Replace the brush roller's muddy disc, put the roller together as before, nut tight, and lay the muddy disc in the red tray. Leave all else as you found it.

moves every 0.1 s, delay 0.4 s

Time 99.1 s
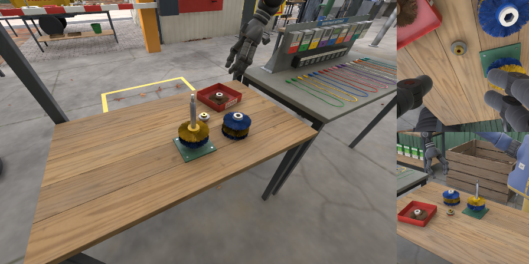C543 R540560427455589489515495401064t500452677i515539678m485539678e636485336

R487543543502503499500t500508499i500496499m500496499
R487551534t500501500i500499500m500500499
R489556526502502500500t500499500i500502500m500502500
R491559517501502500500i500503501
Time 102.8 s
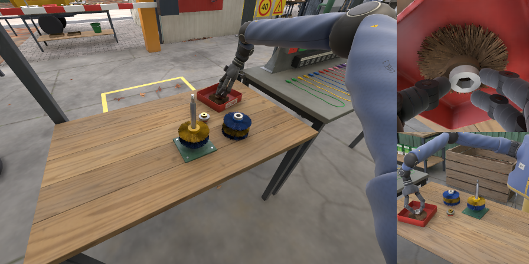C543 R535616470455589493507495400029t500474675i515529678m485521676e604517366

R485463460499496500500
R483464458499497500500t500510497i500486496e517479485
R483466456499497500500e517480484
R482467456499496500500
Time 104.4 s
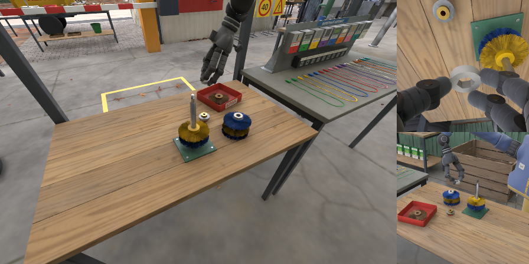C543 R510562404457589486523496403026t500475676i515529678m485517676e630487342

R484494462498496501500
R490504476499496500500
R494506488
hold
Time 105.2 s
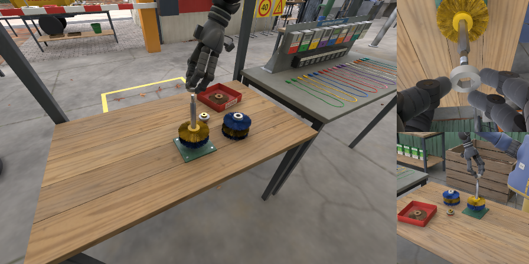C543 R499554375459589482533496406026t500475676i515529678m485517676e633483338

R499519499
R499520500500502500500
R499520499
R499519498
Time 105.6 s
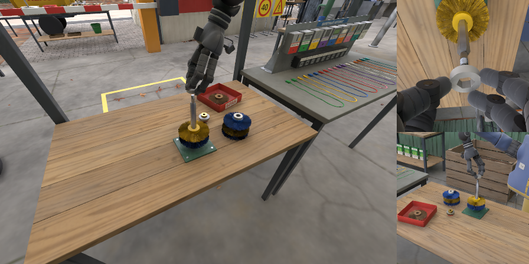C543 R498557375458589483529495404026t500475676i515529678m485517676e633485338

R499517499e503509503
R499517499e504508502
R499522499
R499528499
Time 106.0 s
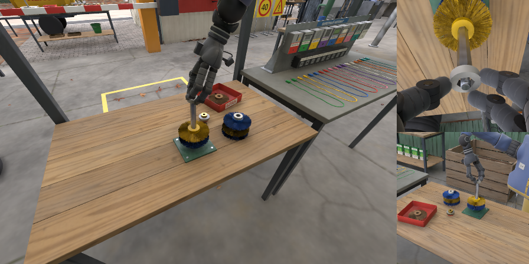C543 R498566375458589484525495403026t500475676i515529678m485517676e635490340

R499532498
R499534498
R499534499e503519507
R499532499e502516506
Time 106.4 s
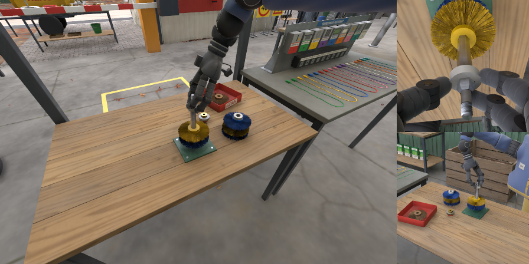C543 R498575375458589484526495403026t500475676i515529678m485517675e636494342

R499524498
R499515498
R499507499
hold
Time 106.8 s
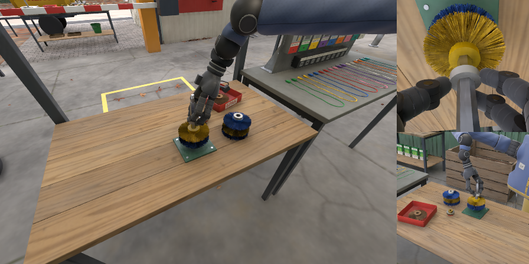C543 R498590375458589484525495403026t500474676i515529678m485517675e636502346

hold
R499500499t500505499i500493499m500499500
Rt500501500i500499500m500501500
Rt500499500i500502500m500502500
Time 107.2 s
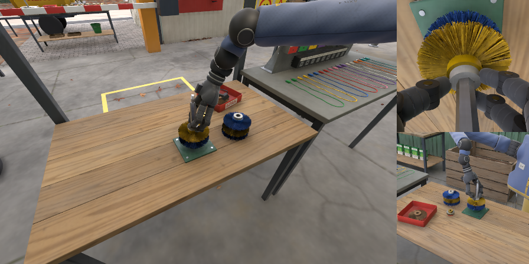C543 R498597375458589484526495403026t500474676i515528678m485517675e636506347

Rt500498500i500503500m500503500
Rt500496500i500504500m500504500
Rt500492500i500508500m500513501
Rt500487500i500514500m500519502
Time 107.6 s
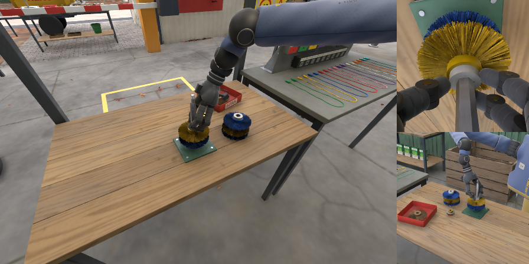C543 R498597375458589484525495403027t500473676i515529678m485517675e636506347

Rt500490500i500509500m500517502
Ri500503500
Rt500498500i500498500m500505501
Ri500498500
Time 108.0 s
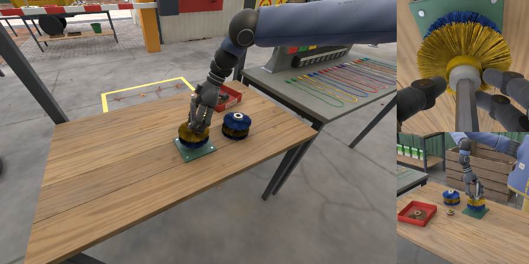C543 R498597375458589484525495403037t500468676i515534678m485523676e636506347

hold
R499495499
R499489499
R503485501t500491500i500508500m500509500
R511486505t500483500i500516500m500517500
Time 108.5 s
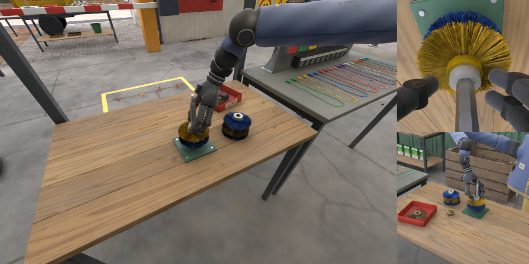C543 R498597375458589484525495403059t500459676i515541678m485540678e636506347

R523490510500500499500t500477500i500523500m500524500
R536494516t500473500i500526500m500526500e521497483
R544497520501501499500t500478500i500525499m500525499e523497480
R549500522501501498500m500516499
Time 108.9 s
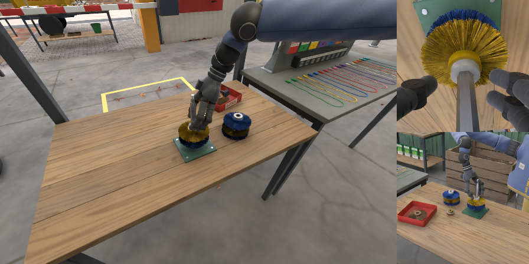C543 R500592375458589485525495403068t500454677i515545678m485545678e637504346

R549502521t500491500
R549504522500500498500t500494500
R547504522501500498500i500501500e515501486
R545505521501501497500t500500499
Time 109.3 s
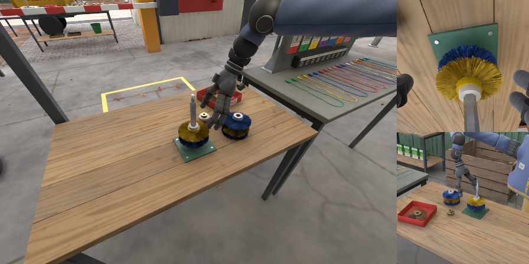C543 R516590383458590486525496403130t500424677i515576678m485576678e645503339

R537504517t500501500
R526503511t500501500
R514501506
hold
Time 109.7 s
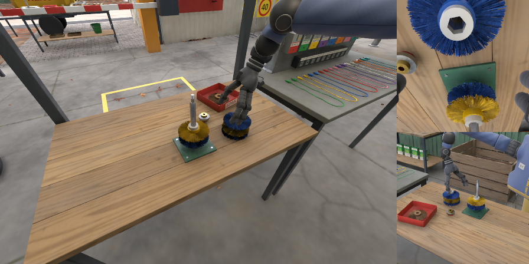C543 R535592392459590486525496403141t500417677i515580678m485580678e654504332

hold
R499499499
hold
R499503499
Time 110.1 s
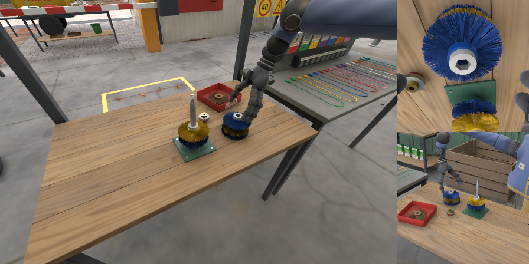C543 R548594398461591486524496403140t500418677i515581678m485580678e657505329

R499510499
R500518500
R501524500e501511504
R501523500e501509503
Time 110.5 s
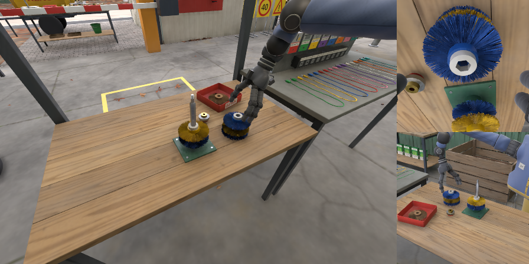C543 R548594398461591487524496403140t500418677i515581678m485580678e657505329

R500518499
R499512499t500502501i500498501m500498501
R499510499t500505501i500495501m500496501
R499507499t500501500i500498500m500499500
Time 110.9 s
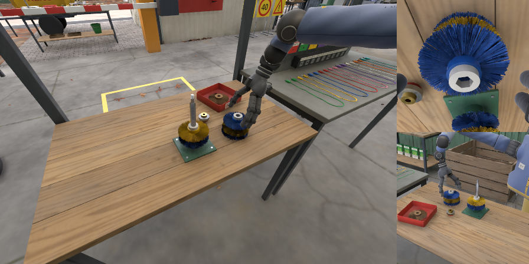C543 R548603398461591486524495403140t500418677i515581678m485580678e657508330

Rt500503501i500497501m500497501
Rt500500499i500500499m500500499
Rt500501500i500498500m500499500
Rt500501499m500499499
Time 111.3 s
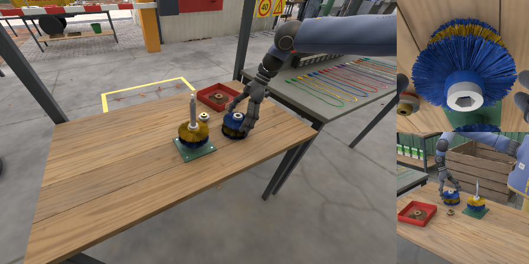C543 R549609398461591486524496403134t500421677i515578678m485578679e657511331

Rt500504500i500495500m500496500
Rm500496500
Rt500504500i500496500m500495500
R499499499i500495500m500495500
Rt500498500i500499500m500495500
Rt500500501i500499500m500499500
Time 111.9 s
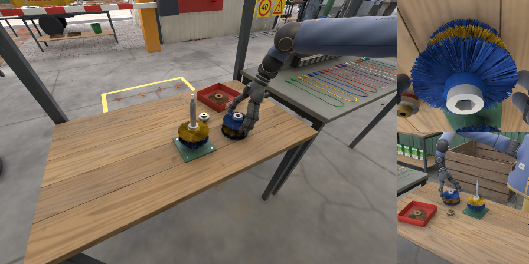C543 R549610398461591487524496403129t500423677i515575678m485575678e657512332

Rt500505501i500498501m500498501
Rt500509501i500495501m500497501
Rt500507501
Rt500507501i500493501m500494501
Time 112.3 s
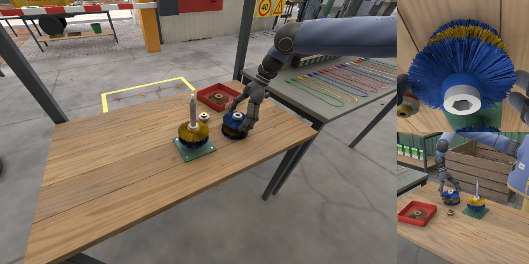C543 R549610398461591487524496403123t500425677i515571678m485570678e657512332

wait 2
R499490499t500513501i500489501m500490501
R499479499t500522501i500482501m500483501
R497465498t500524501i500481501m500481501
R495454497t500525501i500480501m500481501e495479495
R490448495m500481501e492475496
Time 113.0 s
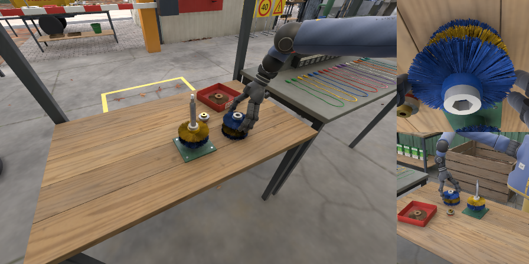C543 R549610398461591487524496403121t500426677i515570678m485570678e657512332

R485447493e491476497
R480449491
R475452488
R470456485
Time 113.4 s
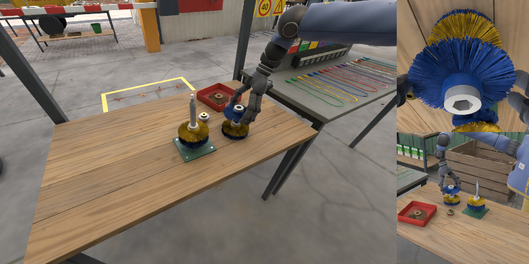C543 R548596398461591487523496403119t500428677i515570678m485570678e657506329

R466460483e483479504
R461464482
R457469480500499500500
R456476478
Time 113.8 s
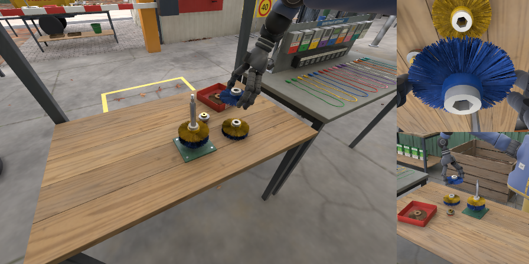C543 R540575394461591487523496403119t500428677i515570678m485569678e653495328

R454481477e479490511
R453488477e478493512
R455494478e479497514
R467502484e486502512
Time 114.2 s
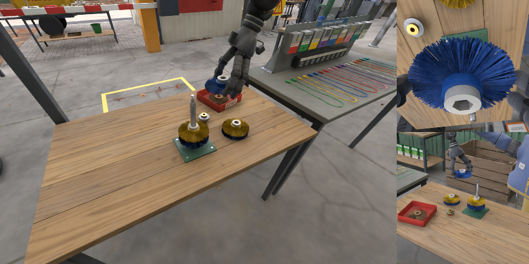C543 R524560387462592487524496403119t500428677i515570678m485569678e645487331

R480507490
R492506495
hold
hold
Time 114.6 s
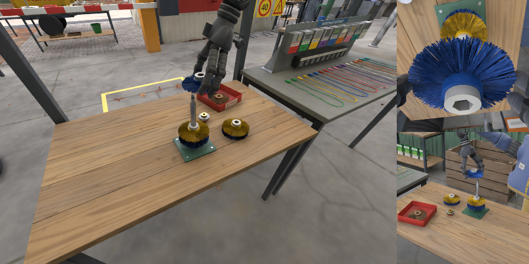C543 R504554377462592487524496403119t500428677i515570678m485569678e634482336

hold
R499505498
R499512497
R499518497
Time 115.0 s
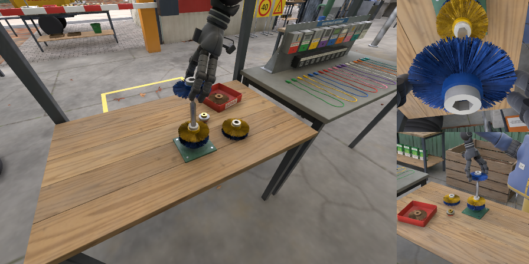C543 R499557375462591487524496403119t500428677i515570678m485569678e632483338

R499520498
R499521499
R500521499
R500522499e503511504
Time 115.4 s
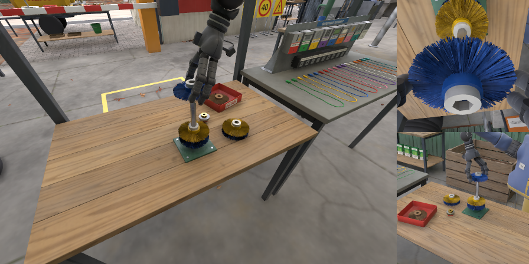C543 R499559374462591487524496403119t500428677i515570678m485569678e633485339

R499524498
R499530499
R499535499
R499537499
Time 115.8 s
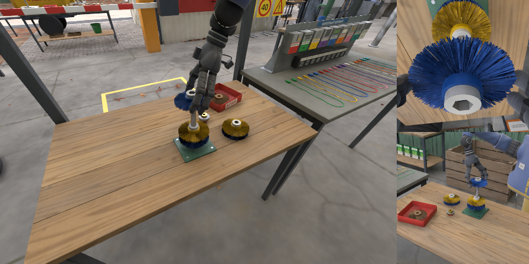C543 R499569374462591486524496403119t500428677i515570678m485569678e634490342

R499535499e501518507
R499526499
R499515498
R499506499
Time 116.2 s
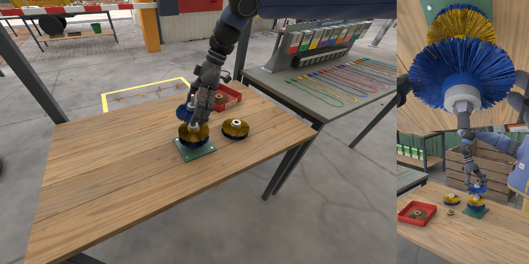C543 R499582374462591486524496403119t500428677i515570678m485569678e634497345

R499501499
hold
hold
Rt500512501i500490501m500490501
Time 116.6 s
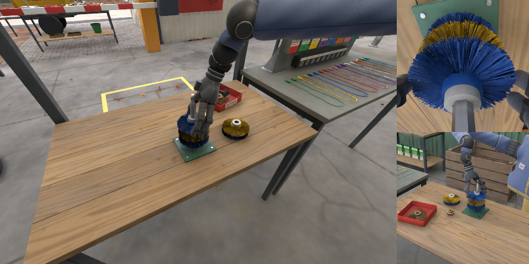C543 R499594374461591486524496403119t500428677i515570678m485569678e634502347

Rt500499500i500500501m500500501
Rt500499500i500502500m500502500
Rt500498500i500503500m500503500
Rt500497500i500503500m500503500
Rt500492500i500507500m500507500
R499499499t500492500i500508500m500508500
Rt500495500
hold
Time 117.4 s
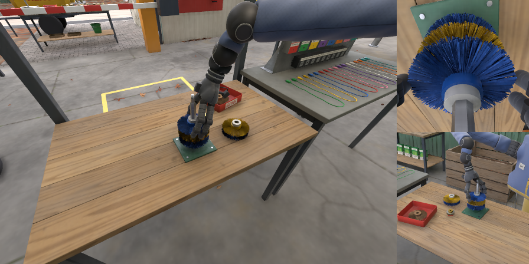C543 R499595374461591486524496403125t500425677i515572679m485572679e634503347

Rm500501500
hold
hold
Rt500501500
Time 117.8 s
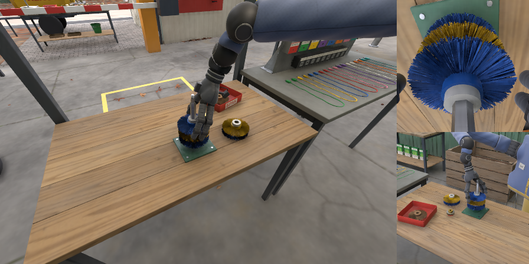C543 R499595374461591486524496403142t500416677i515581678m485581679e634503347

hold
R499493499
R499484499
R502478501501500498500t500502500i500499500m500499500
R507478503501500496500t500505501i500497501m500497501
R518485508502500494500t500501500i500499500m500499500e499482492
R533495515503500491500t500498499i500500499e502483490
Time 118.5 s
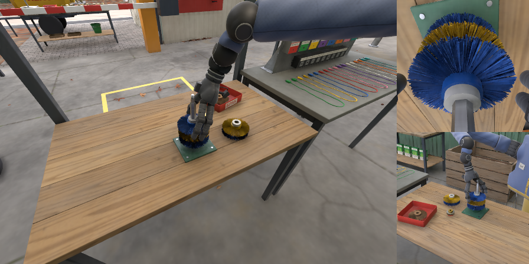C543 R499594374461591486524496403141t500417677i515581678m485581678e634502347

R543505520503500490500i500501499m500501499e505487490
R547513522503500489500
R549518523504500489500
R549521523504500489500
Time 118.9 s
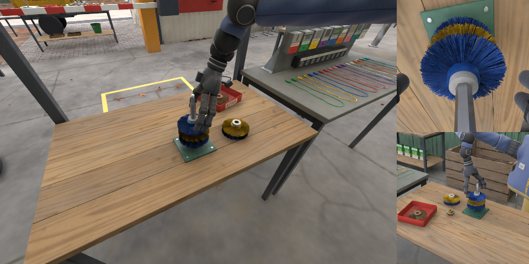C543 R504586376466593488524497403136t500420677i515579679m485580679e634496344

R548522522504500489500e503499497
R546523521504500488500e497489496
R538519517504500489500e492483496
R526513512504500491500e491488500
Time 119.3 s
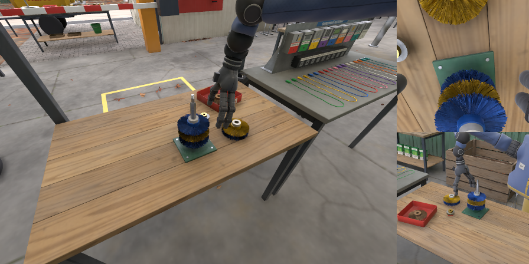C543 R524591386480598493524498403140t500418676i515580678m485580678e636492341

R514507506503500493500e493494502
R505503502
hold
hold
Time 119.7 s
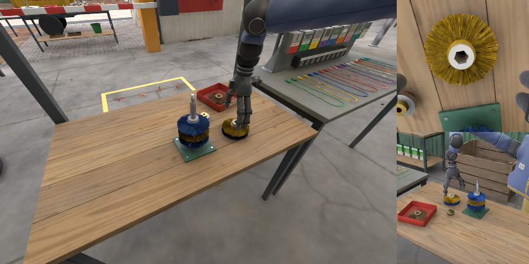C543 R544601395494600497523499403140t500418676i515580678m485580678e636488338

hold
R499506499
R498514499
R498521499
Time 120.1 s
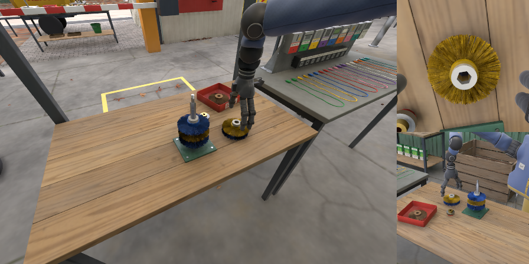C543 R548603398500600500523500403140t500418676i515580678m485580678e634487339

R499524499
R499520499
R499514499t500502500i500499500
R499511499t500505501i500497501m500497501
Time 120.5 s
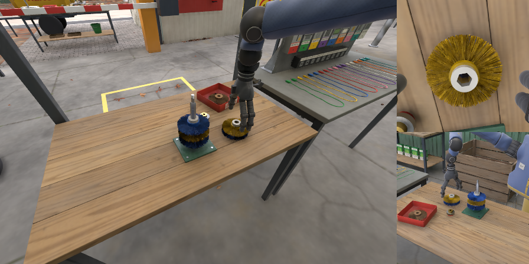C543 R548607398500600500523500403140t500418676i515580678m485581678e634488340

R499510499t500503500i500498500m500497500e501506503
Rt500503501i500498501m500498501
R499500499t500505501i500496501m500496501
Rt500500501i500499500m500499500
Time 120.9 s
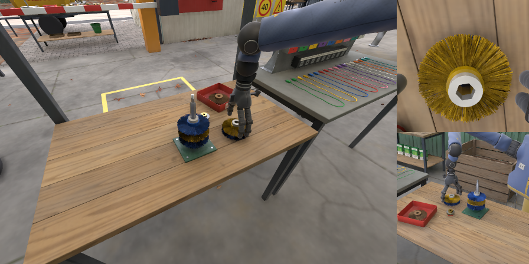C543 R548616398500600500523500403139t500418676i515580678m485581678e634493343

Rt500502500i500498500m500497500
Rt500502499i500498499m500498499
Ri500497499m500497499
Rt500502499i500497499m500497499
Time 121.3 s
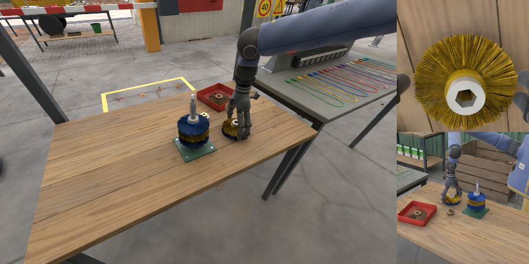C543 R548619398500600500523500403132t500423677i515577679m485577679e633495344

Rt500502500i500496500m500496500
Rt500499500i500495500m500495500
Rt500500501i500498500m500498500
Rt500504501i500497501m500497501
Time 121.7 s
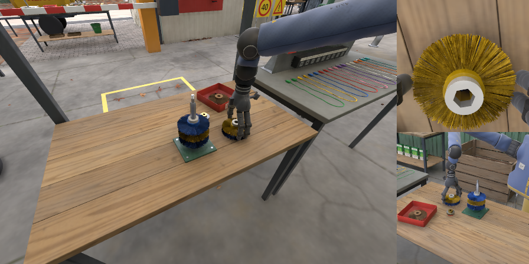C543 R548619397500600500523500403125t500426677i515574678m485574678e633495344

Rt500509501i500496501m500496501
hold
Rt500508501i500494501m500494501
hold
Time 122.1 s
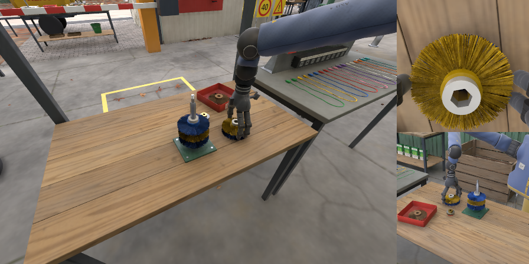C543 R548619398500600500523500403124t500424677i515571678m485571678e633495344

hold
R500490499t500514501i500489501m500489501
R499479499t500522501i500483501m500483501
R498466499t500524501i500481501m500481501
R497456498t500525501i500480501m500480501e499478488
R494449497e497474487
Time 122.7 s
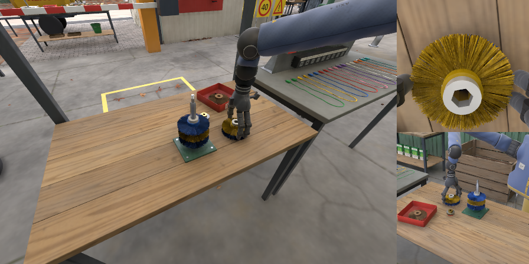C543 R548618397500600500523500403121t500427677i515571678m485570678e634495344

R492447496e495475488
R488447495e492476489
R485448493e488472488
R481450491e481462484
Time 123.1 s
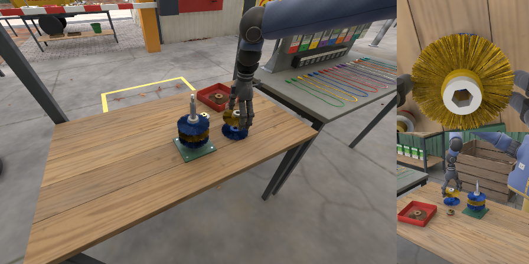C543 R547603397500600500523500403119t500428677i515570678m485570678e634488340

R477451489500501500500e477459483
R472455487e473459481
R469459485e472465484
R464464483e474476492
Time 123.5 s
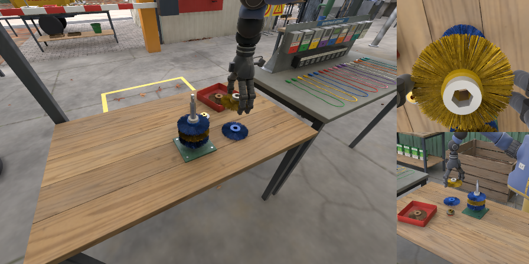C543 R543583395500600500523500403119t500428677i515570678m485570678e630475334

R460469482e475483498
R457477480e474487501
R454483478
R453491478
